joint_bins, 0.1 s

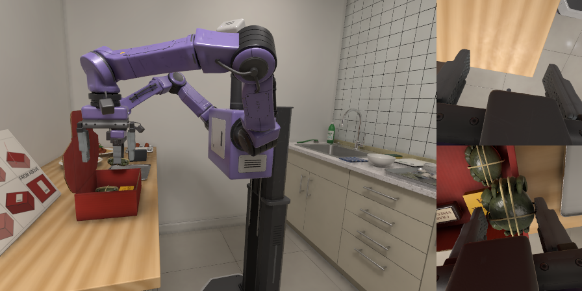R joints 139 17 37 95 -22 -72 65, 524 -120 141, 5 0 -100, -3 -100 0, 61. L joints 157 41 28 98 -14 -95 -35, 491 280 244, 0 -8 -100, -100 -1 0, 94. Torso joints 707. Base. Camera 387 890 379, -28 -94 -18, -96 28 3

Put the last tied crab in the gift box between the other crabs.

121 115 133 113 134 124 132 158 128 128 128 128 128 128 128 255 128 128 128 128
